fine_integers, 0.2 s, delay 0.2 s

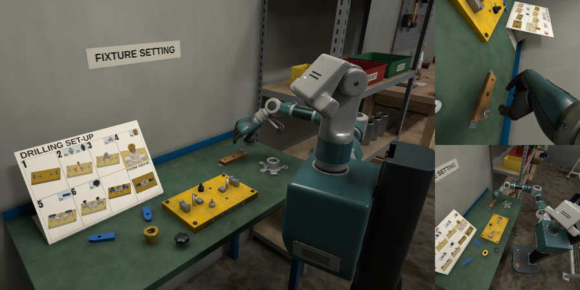R 539 -498 106, 49 -26 -83, 49 87 2, 24, tips 14 19 124, 15 74 126, 6 43 74, -10 40 66, -22 39 60. Base. Camera -58 656 678, 48 -77 -42, -85 -53 0
53880,-49761,10622,6622,24797,-1753,2410,1448,1941,12413,1512,7385,12563,629,4316,7395,-989,4039,6590,-2155,3904,5961,0,0,0

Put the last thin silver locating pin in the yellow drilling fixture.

55352,-54721,7898,8384,24268,-2391,2352,1462,1949,12415,1504,7387,12564,626,4329,7382,-995,4054,6594,-2136,3906,5971,-3,-13,0
